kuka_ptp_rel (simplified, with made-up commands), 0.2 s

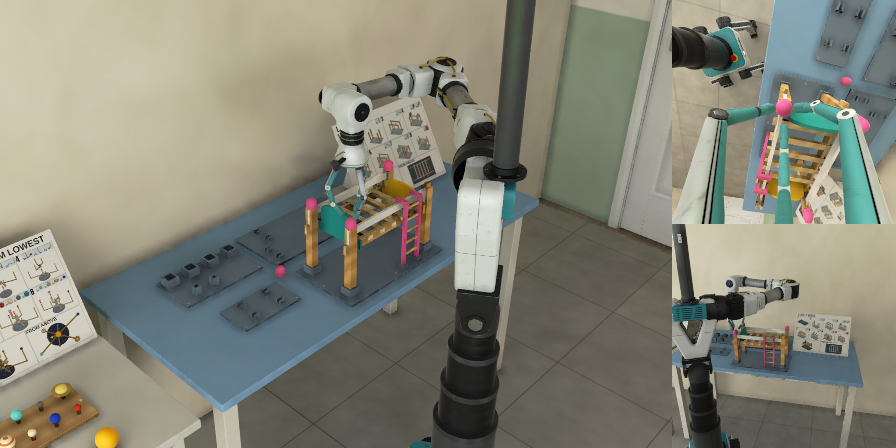R joints 104 71 -96 126 -83 93 -79, 360 -253 261, 0 0 -100, 68 -73 0, 31, tips 0 -21 200, 19 11 199, -19 11 200. Torso joints 381. Base. Camera -35 1464 1296, 21 -83 -52, -97 -25 0

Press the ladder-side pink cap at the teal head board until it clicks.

GRIP(13.0)
SET_thumb({thumb_x 0.0, thumb_y 5.1, thumb_z 0.1})
SET_index({index_x -4.0, index_y -1.9, index_z 0.1})
SET_middle({middle_x 4.4, middle_y -2.5, middle_z 0.1})
